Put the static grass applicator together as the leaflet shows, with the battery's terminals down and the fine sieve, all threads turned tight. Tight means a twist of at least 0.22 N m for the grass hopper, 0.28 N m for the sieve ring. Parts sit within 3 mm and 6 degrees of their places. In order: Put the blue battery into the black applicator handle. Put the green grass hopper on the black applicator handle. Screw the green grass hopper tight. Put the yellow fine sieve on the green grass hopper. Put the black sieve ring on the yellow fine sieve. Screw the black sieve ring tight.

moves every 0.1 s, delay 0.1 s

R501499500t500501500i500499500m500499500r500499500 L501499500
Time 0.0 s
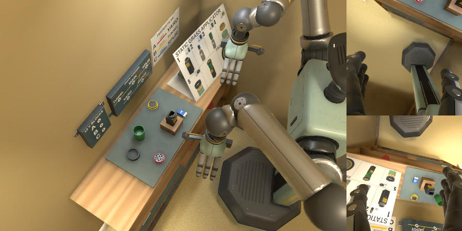C561 R558716426500600499474499403126t500425645i523574647m500574647r477574647e618643475 L530722337500600500526500597126t500576645i523426647m500426647r477426647e580647279

Rt500499498i500496500m500496500r500496500
Rt500505501i500486504m500489503r500481505
Rt500506502i500485504m500488503r500479506
R502500501t500509502i500485503m500488502r500479504
Rt500508502i500490501m500491501r500478502
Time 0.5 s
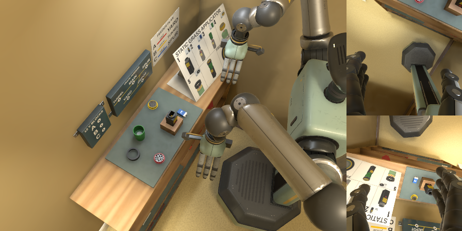C561 R558716426500600499474499403114t500430646i523559650m500561649r477554652e618643475 L530722336501600500526500597126t500576645i523426647m500426647r477426647e580647279

Rt500507501i500493500m500492500r500478501
Rt500507501i500493500m500492500r500479500
Rt500507500i500493499m500493499r500479498
Rt500508500i500494499m500493499r500479497
Rt500510499i500494498m500494498r500479495
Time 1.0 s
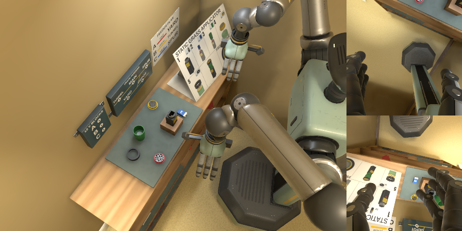C561 R558716426500600499474499403092t500440647i523547650m500550649r477523651e618643475 L530722336500600500526500597126t500576645i523426647m500426647r477426647e580647279

Rt500511499i500494498m500493498r500480494
Rt500512498i500494498m500493498r500481492
Rt500511498i500494498r500481491
Rr500482490
Rr500485490
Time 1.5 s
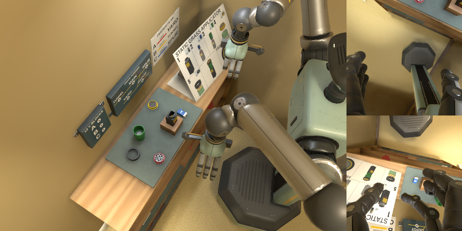C561 R558716426500600499474499403068t500455646i523539647m500541647r477494640e618643475 L530722336500600500526500597126t500576645i523426647m500426647r477426647e580647279

R502499500r500489491
Rr500493493
R502499500r500495493
Rr500497494
Rr500497494
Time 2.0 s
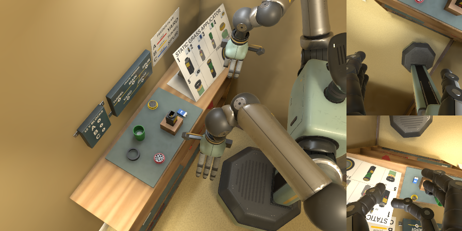C561 R558716426500600499474499403066t500457645i523538647m500541646r477482628e618643475 L530722336500600500526500597126t500576645i523426647m500426647r477426647e580647279

Rr500498494 B500501500
Rr500498494 B501506498
Rr500498494 B502515495
Rr500498494 B503526491
Rr500499494 L500501496 B504536488
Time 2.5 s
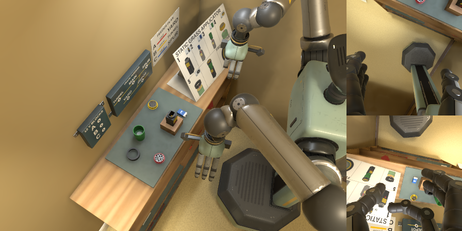C561 R557716423500600499473499404066t500457645i523538647m500541646r477479619e617643470 L527721334500600500527500596126t500576645i523426647m500426647r477426647e576647274

R500499495r500499494 B506545485
Rr500499494 B507552482
Rr500499494 B508558480
Rr500500494 B508561479
Rr500500494 B509564478
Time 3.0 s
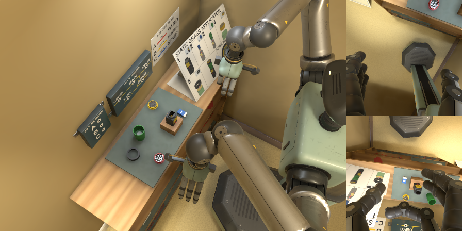C561 R549716401500600499466499406066t500457645i523538647m500541646r477477610e612643445 L513722314500600500534500594126t500576645i523426647m500426647r477426647e557647253

Rr500500494 B509564478
Rr500500494 B509565477
Rr500501494 B508561479
Rr500501494 B507557481
Rr500501495 B506551483
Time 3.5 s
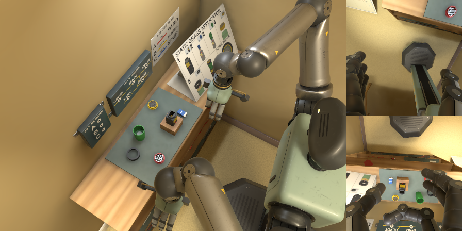C561 R537716376500600500458500409066t500457645i523538647m500541646r477478600e604643416 L494722293501600500541499591126t500576645i523426647m500426647r477426647e533647229

B506543485
B505535487
B503526491
B502516495
hold
